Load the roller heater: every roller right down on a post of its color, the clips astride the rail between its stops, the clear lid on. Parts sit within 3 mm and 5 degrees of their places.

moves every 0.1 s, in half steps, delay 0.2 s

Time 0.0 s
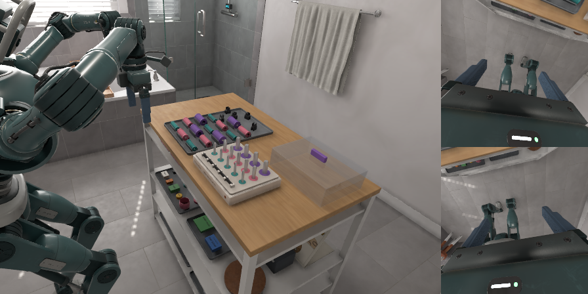C532 R448590432500600501554501416110e441549360 L408597515500600499554499416110e345556555

hold
R500494500 L500494500
R500480500e500482500 L500480500e500482500
R500464500e500464500 L500464500e500464500
R500452500e500454500 L500452500e500454500
R500448500e499454502 L500448500e501452498
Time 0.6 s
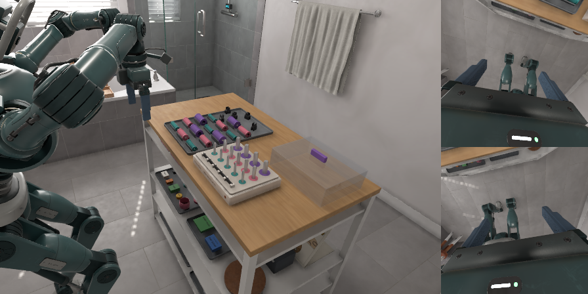C532 R448585432500600501554501416110e441545360 L408593515500600499554499416110e345552554

R500454500e500456500 L500454500e501456498
R500462500e500458500 L500462500e500460500
R500474500e501464498 L500474500e499464502
R500486500e501480498 L500488500e499480502
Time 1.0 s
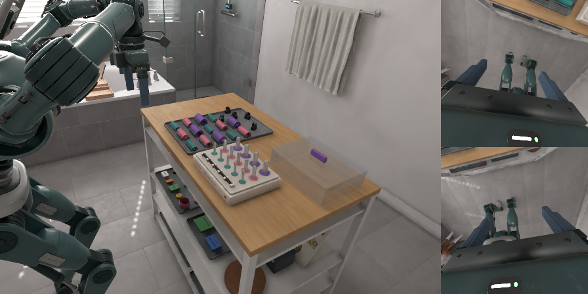C532 R448576432500600501554500416110e441538360 L408584515500600499554499416110e345544554

L500498500
hold
hold
hold
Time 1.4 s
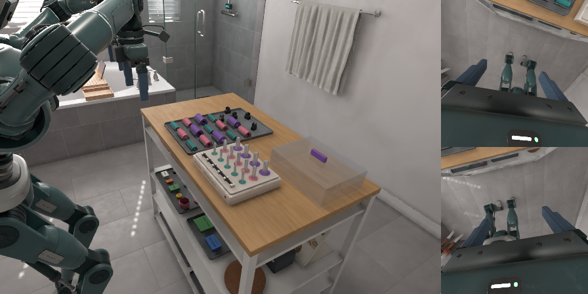C532 R448574432500600501554501416110e441533360 L408581515500600499554499416110e345540555

B501500499
R500500500 B504499493
B510498483
B517497470
B523496459
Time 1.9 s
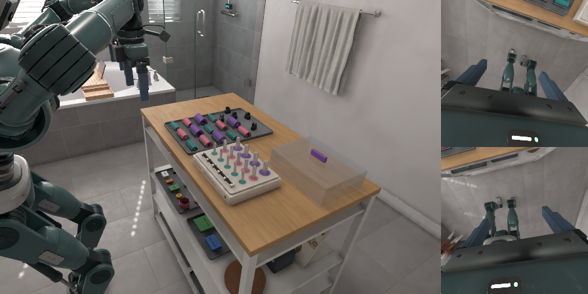C532 R449573431500600501553500415110e441533359 L410581515500600499553499415110e347540555

B529495449
B534494440
B537493433
B540492428
